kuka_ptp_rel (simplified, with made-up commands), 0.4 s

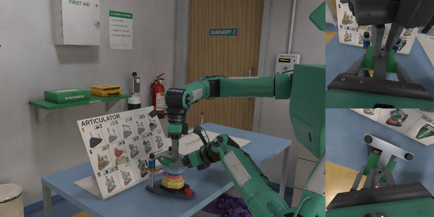R joints 85 14 -88 86 -95 91 -105, 597 23 154, 0 0 -100, -4 -100 0, 27. L joints 42 38 -64 123 16 -56 45, 575 37 121, 71 -49 -50, -57 -82 0, 86. Torso joints 691. Base. Camera 537 1056 540, 10 -97 -21, -99 -11 3

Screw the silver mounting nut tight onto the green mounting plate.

R: PTP_REL {A1 -0.37, A2 0.04, A3 -0.03, A4 0.12, A5 -0.35, A6 -0.16, A7 5.34}
R: GRIP(0.1)
L: GRIP(75.5)
